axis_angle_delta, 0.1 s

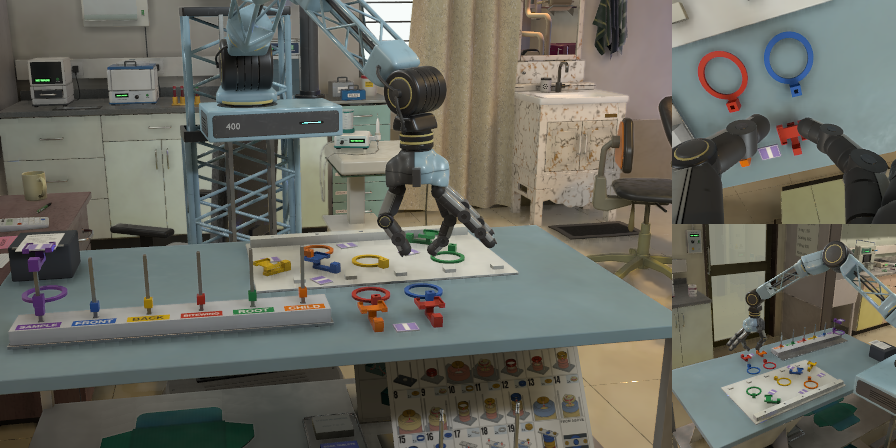R 857 176 115, 2 4 -100, 39 92 4, 28, tips 0 -27 176, 30 125 157, 0 24 178, -30 125 157. Base. Camera 2092 -330 524, -93 26 -27, 27 96 -1

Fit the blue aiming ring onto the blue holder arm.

position: -0.1 1.8 -1.8; rotation: 0.00 0.00 1.00 12.9; gripper: 2.8; thumb: 0.0 0.0 0.0; index: 0.0 0.0 0.0; middle: 0.0 0.0 0.0; ring: 0.0 0.0 0.0
base: 0.0 0.0 0.0
